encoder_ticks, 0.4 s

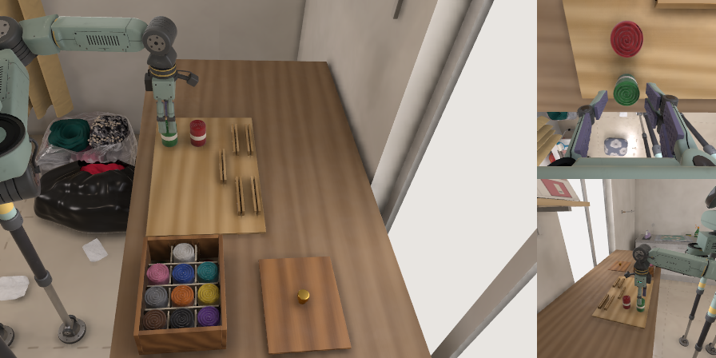R joints -106 103 77 114 72 96 -11, 522 310 94, 0 0 -100, 0 -100 0, 60. Torso joints 581. Base. Camera 627 -675 887, 13 68 -72, 99 -10 8
848,3225,2923,3345,2871,3143,1921,60,581,0,0,2048

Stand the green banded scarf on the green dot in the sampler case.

844,3217,2932,3355,2884,3132,1919,38,581,0,0,2048
